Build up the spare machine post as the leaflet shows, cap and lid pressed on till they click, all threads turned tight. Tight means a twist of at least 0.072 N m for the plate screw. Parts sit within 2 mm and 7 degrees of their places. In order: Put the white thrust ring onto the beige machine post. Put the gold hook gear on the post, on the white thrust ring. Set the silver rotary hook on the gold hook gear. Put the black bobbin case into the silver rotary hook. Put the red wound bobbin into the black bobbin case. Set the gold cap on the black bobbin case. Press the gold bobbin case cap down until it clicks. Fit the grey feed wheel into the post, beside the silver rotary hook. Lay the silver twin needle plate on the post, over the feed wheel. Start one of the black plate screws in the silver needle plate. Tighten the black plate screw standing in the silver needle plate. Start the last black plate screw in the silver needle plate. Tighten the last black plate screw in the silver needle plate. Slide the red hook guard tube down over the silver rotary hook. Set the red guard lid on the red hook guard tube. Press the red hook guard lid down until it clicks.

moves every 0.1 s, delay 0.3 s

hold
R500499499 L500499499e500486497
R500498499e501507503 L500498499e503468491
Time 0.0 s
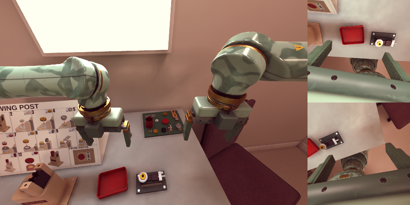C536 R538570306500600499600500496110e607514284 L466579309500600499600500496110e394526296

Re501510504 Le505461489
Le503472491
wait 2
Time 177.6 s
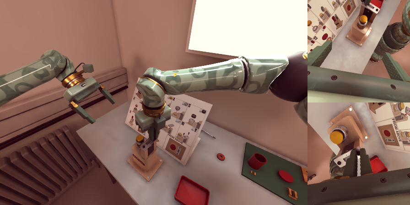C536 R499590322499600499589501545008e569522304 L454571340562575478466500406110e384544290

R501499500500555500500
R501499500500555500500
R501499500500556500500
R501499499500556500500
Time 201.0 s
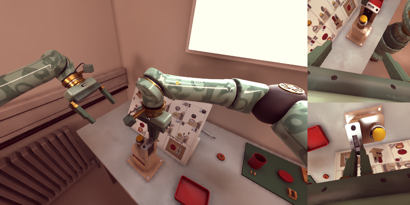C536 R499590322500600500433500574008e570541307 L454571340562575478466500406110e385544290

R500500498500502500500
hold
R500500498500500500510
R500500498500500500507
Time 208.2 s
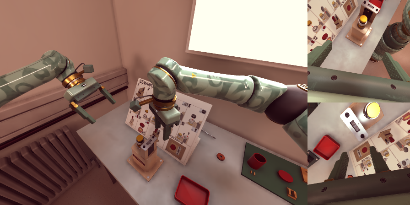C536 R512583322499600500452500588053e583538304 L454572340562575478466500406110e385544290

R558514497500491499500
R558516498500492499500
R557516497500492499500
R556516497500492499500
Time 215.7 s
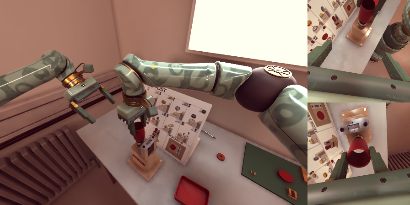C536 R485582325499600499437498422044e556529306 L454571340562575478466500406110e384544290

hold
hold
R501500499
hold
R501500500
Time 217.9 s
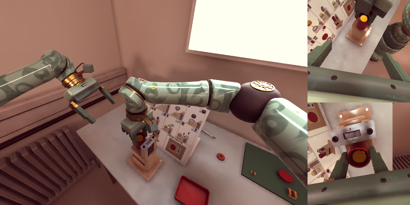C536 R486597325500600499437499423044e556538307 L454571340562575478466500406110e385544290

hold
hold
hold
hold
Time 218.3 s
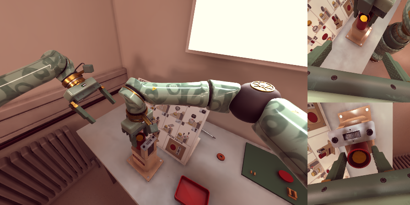C536 R486598325500600499437499423051e557538307 L454571340562575478466500406110e384544290

hold
hold
R499499499
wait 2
R500499500
hold
R500496499
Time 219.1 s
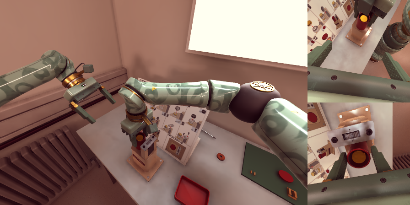C536 R486597325500600499437499423051e556538307 L454571340562575478466500406110e384544290

R500483499
R503470499
R515465498
R529469496
R543482494e542492497
R552494492
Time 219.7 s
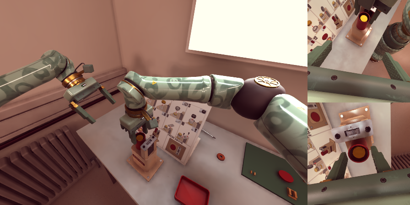C536 R486591325500600499437499423051e557534307 L454571340562575478466500406110e385544290

R555503492
R555506492
R555509492
R555511492
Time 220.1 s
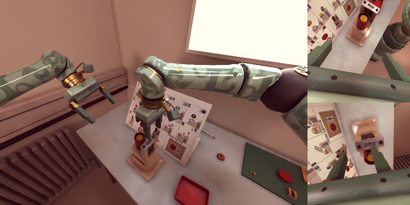C536 R505583322499600499437499423051e578529304 L454571340562575478466500406110e384544290

R555513492
R555513492
R555513491
R555513491500500500500
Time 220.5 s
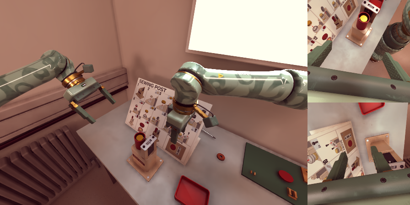C536 R527587319499600499437499423051e599532296 L454571340562575478466500406110e384544290

R555513492
R554513492
R554512492
R553512492
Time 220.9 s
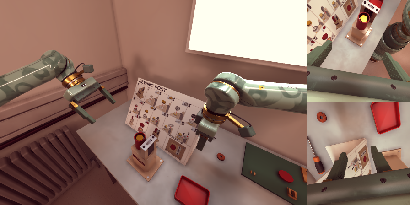C536 R547591316499600500437499423051e613534286 L454571340562575478466500406110e384544290

R554512492
R554512492
R554512492
R554512492
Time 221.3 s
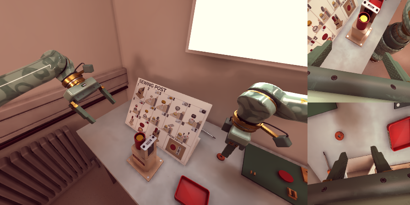C536 R572597313498600500437499423051e630538264 L454571340562575478466500406110e384544290

R554512492
R553512492
R553512492
R553512492
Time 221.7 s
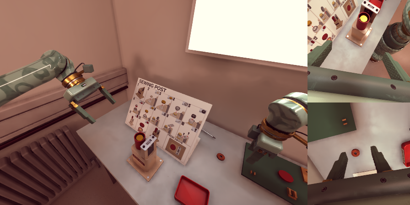C536 R594603310498600500437499423051e636541248 L454571340562575478466500406110e384544290

R553512493
R552513493
R545519493
R535526494
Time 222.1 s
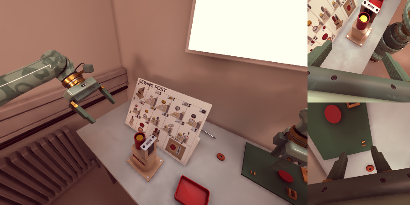C536 R616608307498600500437499423051e638543237 L454571340562575478466500406110e384544290

R521530496
R510529499500500499500
R503518500
hold
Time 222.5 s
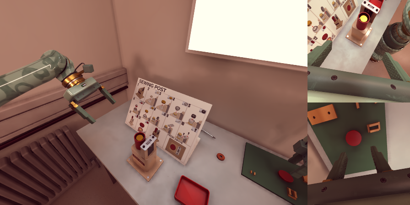C536 R634617305498600500437499423051e638544234 L454571340562575478466500406110e384544290

hold
hold
hold
hold
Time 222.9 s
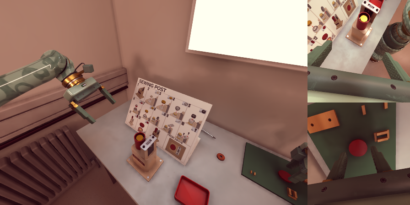C536 R635623305499600500437499423051e638545235 L454571340562575478466500406110e384544290

R500508500
R501517501
R501519501
R500514500
R500507499
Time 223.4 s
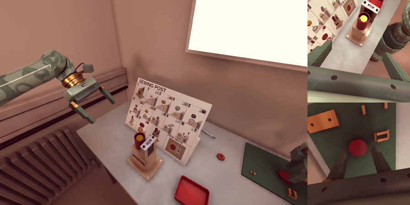C536 R635626305499600500436499423051e638545237 L454571340562575478466500406110e384544290

hold
R500500500
R500500500500500500489
hold
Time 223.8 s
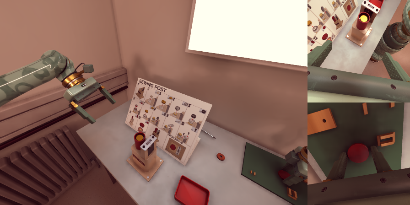C536 R635631305499600500436499423051e638546238 L454571340562575478466500406110e384544290

hold
hold
hold
hold
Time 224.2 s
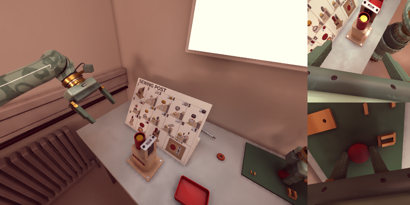C536 R635631305499600500436499423044e638546238 L454571340562575478466500406110e384544290

R500483499
R498466500
R491454501
R482453502
R468460505
R456471506
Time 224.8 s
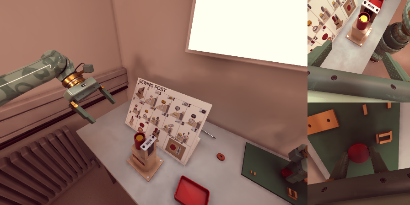C536 R635622305499600501436500423044e638544235 L454571340562575478466500406110e384544290

R448480507500500500500
R445485507e498495522
R445487508e496492527
R445487508
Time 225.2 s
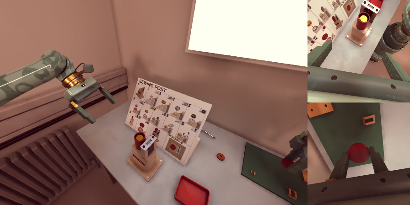C536 R621607307499600500437500423044e638543237 L454571340562575478466500406110e384544290

R445487507
R445487507
R445487507
R445487507e482491541
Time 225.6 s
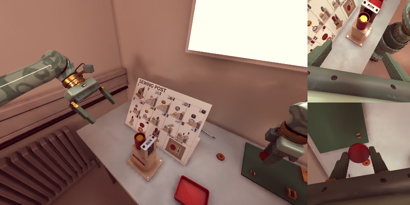C536 R598602310500600500437500423044e635540250 L454572340562575478466500406110e384544290

R445487507e478489542
R445487507
R445487507
R445487507
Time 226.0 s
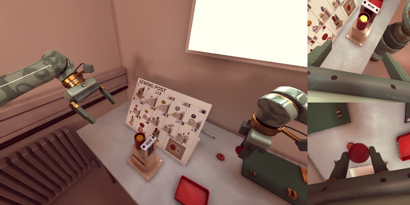C536 R575597313500600500437500423044e628537267 L454572340562575478466500406110e384544290

R445487507
R445487507
R445487507
R446487507
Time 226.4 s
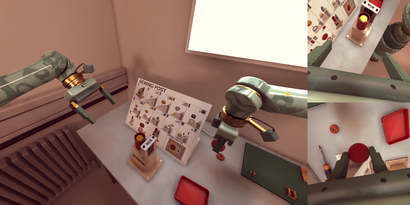C536 R553592316500600500437500423044e615534284 L454572340562575478466500406110e385544290

R446487507
R446487507500500501500
R445489507
R445491507
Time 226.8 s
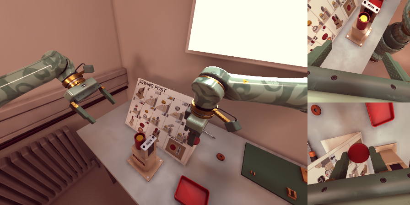C536 R530586319500600499437500423044e596531297 L454572340562575478466500406110e385544290

R445493507
R446496507
R450501507
R458506506
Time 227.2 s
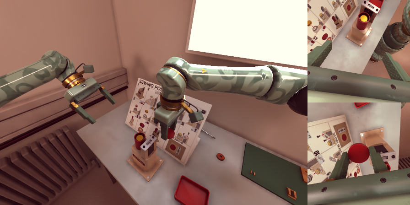C536 R507582322500600498437499423044e575529305 L454572340562575478466500406110e385544290

R473514504
R487520502
R497515502
R500506501
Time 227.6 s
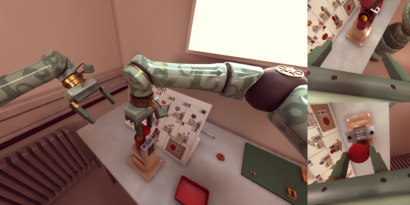C536 R489583324500600498437499423044e560529306 L454572340562575478466500406110e385544290

hold
hold
R501502499
R501504499
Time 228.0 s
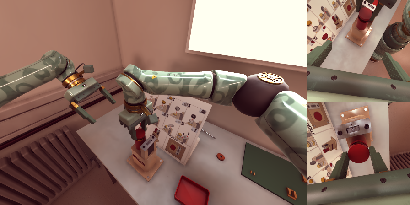C536 R486589325499600499437499423044e556533307 L454572340562575478466500406110e385544290

R500505499
R500505500
R500504500
R501502499
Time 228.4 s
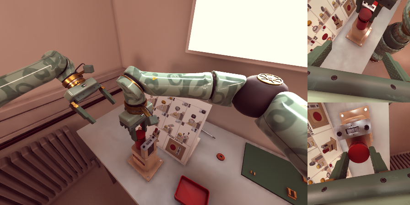C536 R486590325499600499437499423044e556534307 L454572340562575478466500406110e385544290

R501501499
hold
hold
R500500499500500499510
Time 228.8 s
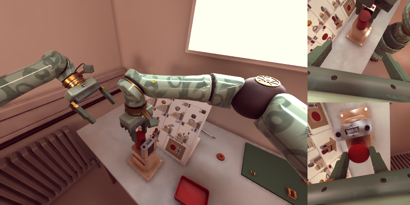C536 R486592325499600499437499423044e557535307 L454572340562575478466500406110e385544290

R500500499500500499507
R500498500
R500494500
R500491499
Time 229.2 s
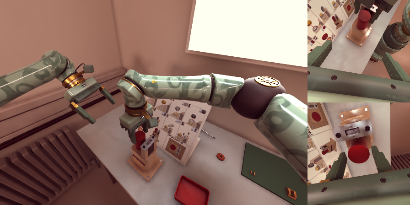C536 R486592325500600499437499423051e556534307 L454572340562575478466500406110e385544290

R500493499
hold
hold
R500499499
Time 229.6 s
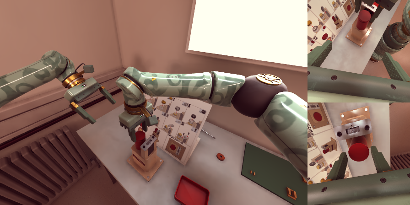C536 R486589325500600499437499423051e556533307 L454572340562575478466500406110e385544290

R500499499500500500465
hold
hold
hold
hold
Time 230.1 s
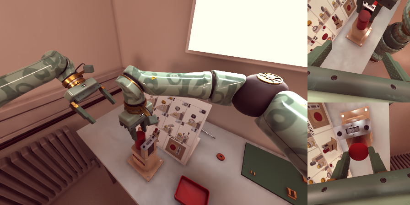C536 R486589325500600499437499423016e556533307 L454572340562575478466500406110e385544290

R500501500
R500502500
R500504499
R500504499
R500505499
R500507499
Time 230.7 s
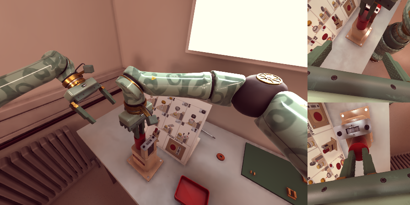C536 R486590325500600499437499423016e556533307 L454572340562575478466500406110e385544290

R500510499
R500511499
R500512499
hold
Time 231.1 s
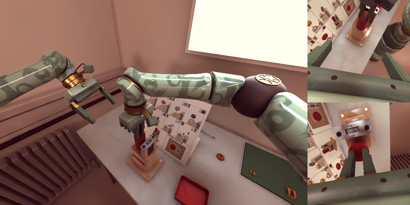C536 R485591325500600499437499423016e556534307 L454572340562575478466500406110e384544290

hold
R501500499
R502487499
R508472496
R517462492500500501540
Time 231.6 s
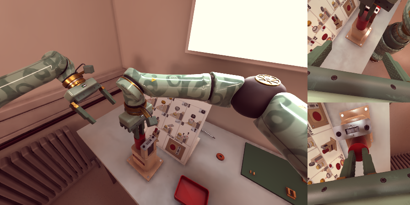C536 R485591325500600499437499423016e556534307 L454572340562575478466500406110e384544290

R527466488500501501540
R533475487500501500540e533487496
R530482487500500499540e530493496
R524487489499500499540e522494496
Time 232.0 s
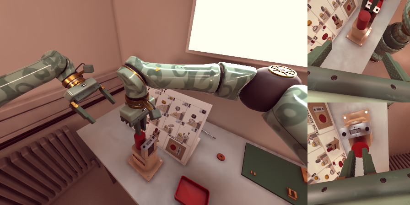C536 R490579323499600499437499423033e563526306 L454572340562575478466500406110e385544290

R513492494499500500524
hold
hold
hold
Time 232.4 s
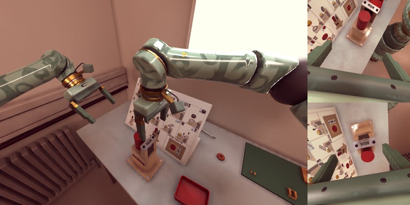C536 R501572318500600499436499423109e573523304 L454571340562575478466500406110e384544290

hold
hold
hold
hold
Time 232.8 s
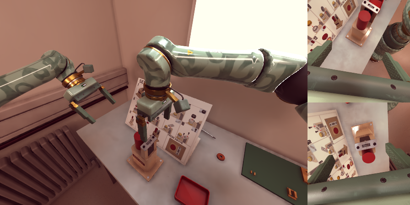C536 R502572318500600499436499423110e573523304 L454572340562575478466500406110e385544290

hold
hold
hold
hold
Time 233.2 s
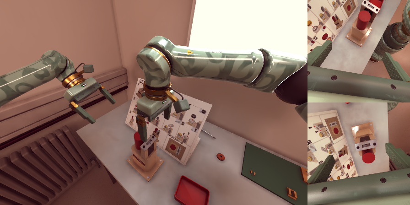C536 R502572318500600499436499423110e573523304 L454572340562575478466500406110e385544290

hold
hold
hold
hold
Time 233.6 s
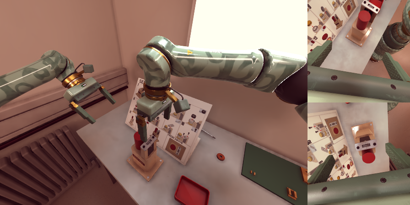C536 R502572318500600499436499423110e573523304 L454571340562575478466500406110e384544290

done
